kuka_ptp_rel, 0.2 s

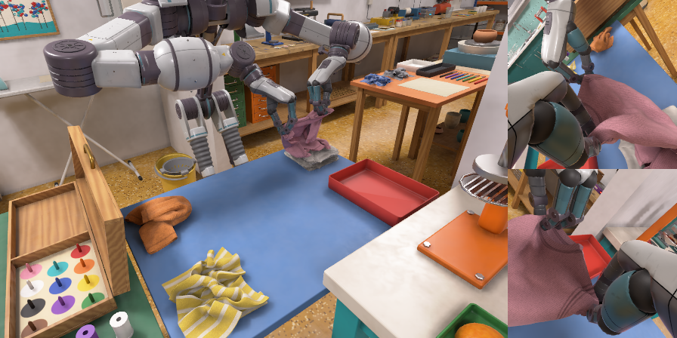R joints 101 50 -94 135 34 -68 65, 573 -47 178, 15 -1 -99, 86 49 12, 0, tips 18 54 151, 25 71 155, 6 63 152. L joints 68 55 -47 126 78 -67 -27, 575 125 201, 21 0 -98, -14 99 -2, 0, tips 21 -50 151, 25 -71 154, 6 -67 153. Torso joints 484. Base. Camera 1302 -621 585, -73 46 -51, 55 83 -5

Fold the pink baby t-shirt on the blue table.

R: PTP_REL {A1 1.64, A2 2.52, A3 -0.38, A4 0.92, A5 1.88, A6 3.44, A7 -3.78}
L: PTP_REL {A1 0.33, A2 0.02, A3 0.44, A4 1.59, A5 -1.61, A6 0.20, A7 2.34}
